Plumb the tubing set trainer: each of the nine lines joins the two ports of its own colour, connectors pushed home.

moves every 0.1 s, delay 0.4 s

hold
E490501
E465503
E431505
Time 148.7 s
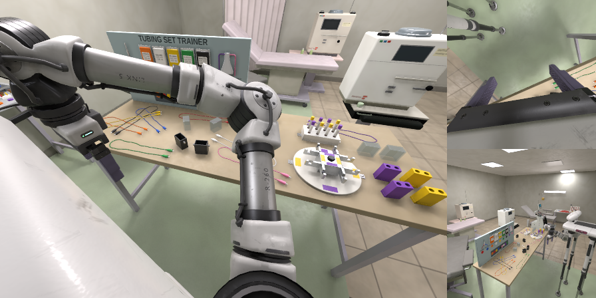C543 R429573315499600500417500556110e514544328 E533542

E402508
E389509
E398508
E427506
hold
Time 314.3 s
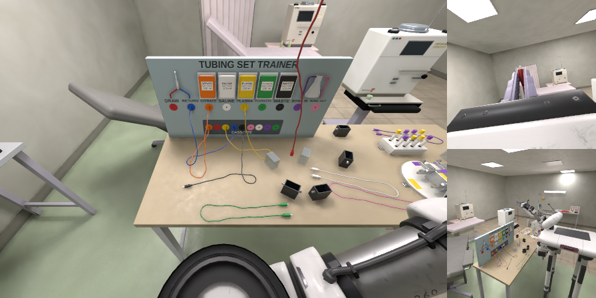C545 R546446365500462593600499500011e577542269 E500545

hold
hold
hold
hold
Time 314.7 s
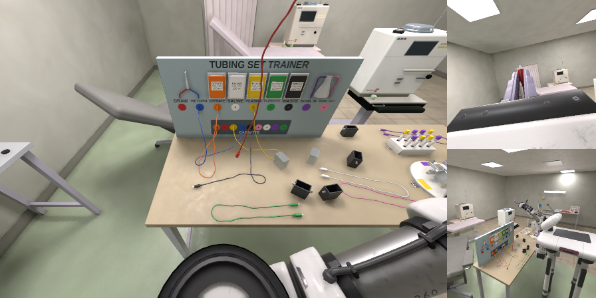C545 R546446365500462593600499500011e578542269 E500545

hold
hold
hold
hold
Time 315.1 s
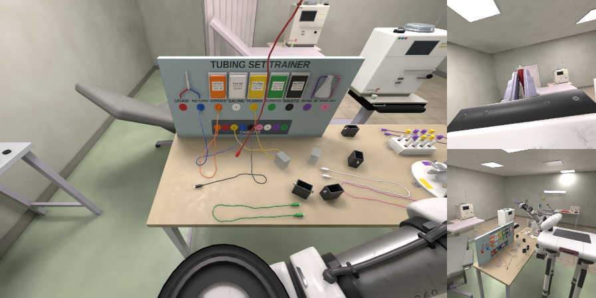C545 R546446365500462593600499500011e577542269 E500545

hold
hold
hold
R484501497
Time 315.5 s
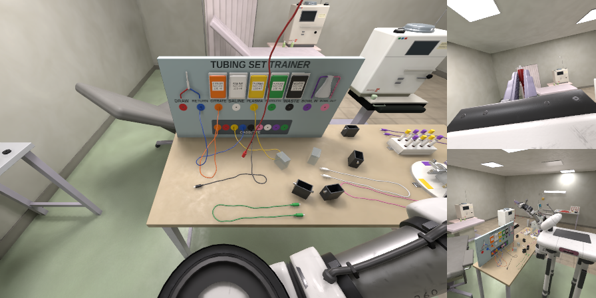C545 R546446365500462593600499500011e577542269 E500545

R467502493
R448503490
R439504488
R433505487e485483519
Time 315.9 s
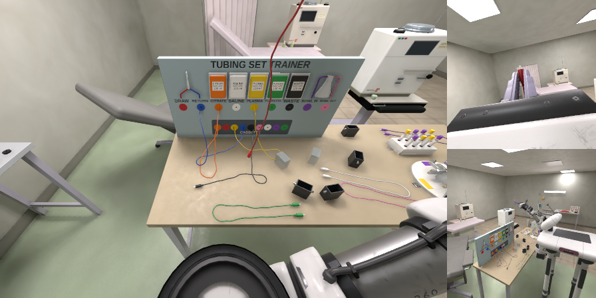C545 R546446365500462593600499500011e577542269 E500545

R432505487e480487534
R432504487e474488544
R433504487e468487546
R433503485e462485545
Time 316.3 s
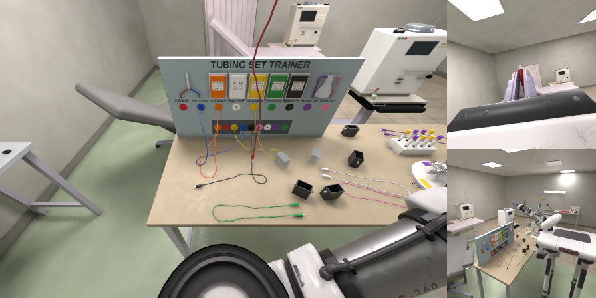C545 R525448360500462593600499500011e575537271 E500545

R434504485e457485544
R434507486e452487543
R435511487e455482528
R438521488e460484520
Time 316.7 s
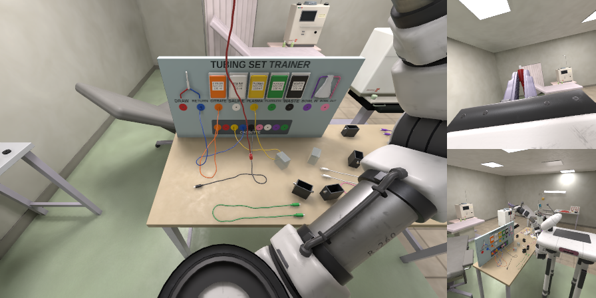C545 R494449355500463593600499500011e561530291 E500545

R445530489499500500500e463492521
R463548493493500500500e474504523
R483562498486500500500e488510518
R505569501480500500500e504518514
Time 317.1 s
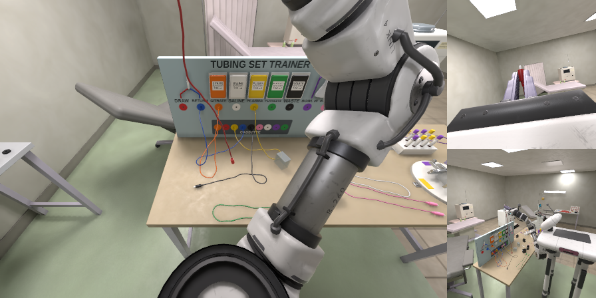C545 R468454350500463593600499500011e543524303 E500545

R519569501478500499500e512524512
R529568501477501499500e520529509
R534565501478501499500e533524495
R539563500479501500500e547515474
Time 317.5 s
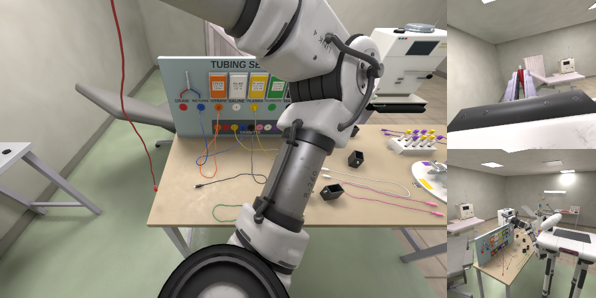C545 R457473347500474597600499500011e537526310 E500545

R542560499480501500500e553513462
R543559498480500500500e551518459
R543559499479500500500e549523457
R543559499480500500500e544526456
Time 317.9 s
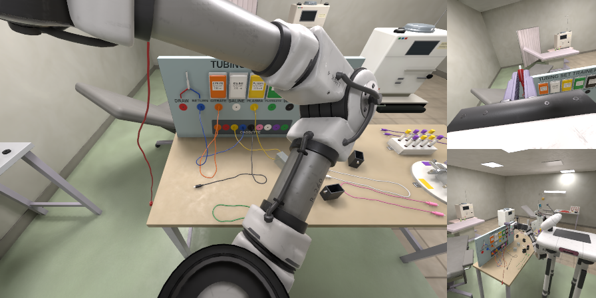C545 R469500348499504600600499501011e545536312 E500545

R543559498480500500500e540526452
R542559497480500500500e533532460
R541560497479501500500
R536562498479500500500
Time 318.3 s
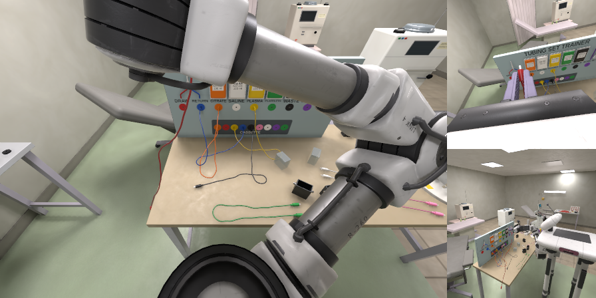C545 R486524347500530595600499501011e565543296 E500545

R530565500478500500500e516528473
R522568501479501500500e511519476
R514568503480501500500
R502568506485500500500
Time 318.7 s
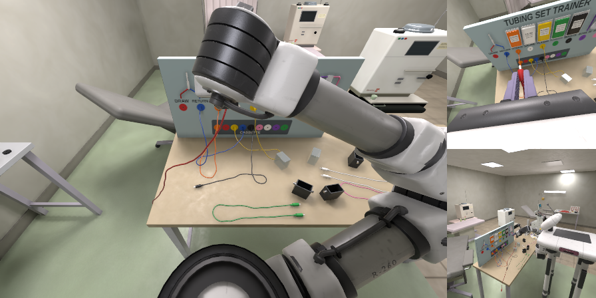C545 R503548346500555583600500501011e579556281 E500545

R494567511490500500500
R487565516
R485561522
R485557531
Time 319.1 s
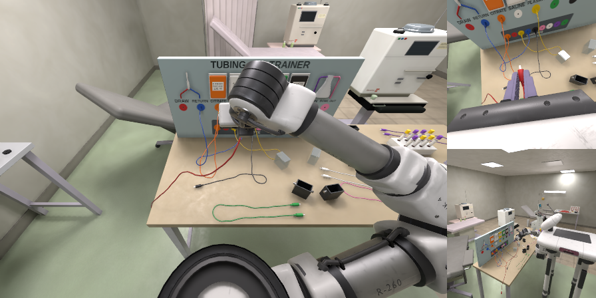C545 R510579347499578563600500501011e584570273 E500545

R488552540
R491546549
R494540554
R497535559
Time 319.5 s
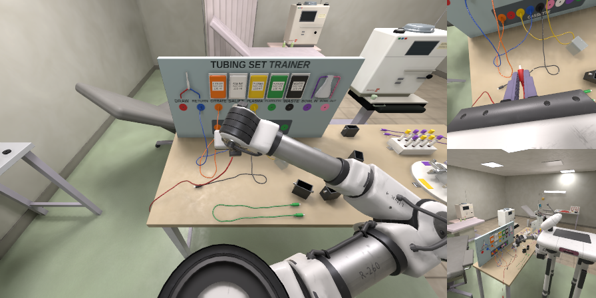C545 R505605356499580560600500501011e583580281 E500545

R499531562
R500528564
R500526564
R500524562
